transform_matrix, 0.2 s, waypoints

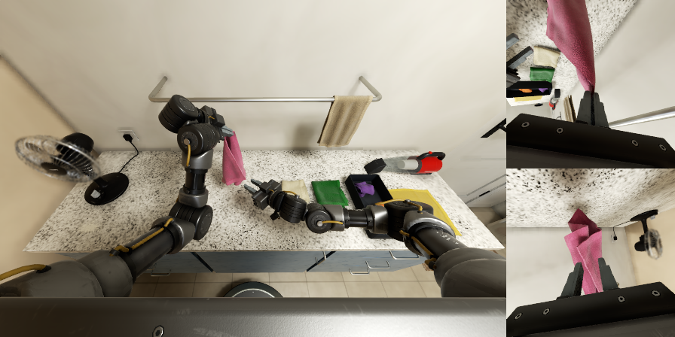R 518 12 474, 67 67 -32, -71 71 1, 28. L 620 88 655, 53 -49 -69, 85 32 43, 3. Base. Head 0 50. Camera 127 0 1040, 64 0 -77, 0 -100 0
right matrix: -0.230 -0.706 0.670 0.518 -0.218 0.708 0.672 0.012 -0.948 0.008 -0.317 0.474; gripper: 0.028
left matrix: -0.009 0.846 0.533 0.620 0.809 0.319 -0.494 0.088 -0.588 0.427 -0.687 0.655; gripper: 0.003
base: 0.000 0.000 0.000
head: 0.001 0.873

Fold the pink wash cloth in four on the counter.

right matrix: -0.197 -0.782 0.592 0.527 -0.225 0.623 0.749 0.009 -0.954 0.014 -0.299 0.470
left matrix: -0.009 0.847 0.532 0.620 0.809 0.319 -0.494 0.087 -0.588 0.426 -0.688 0.655; gripper: 0.002
head: 0.003 0.873
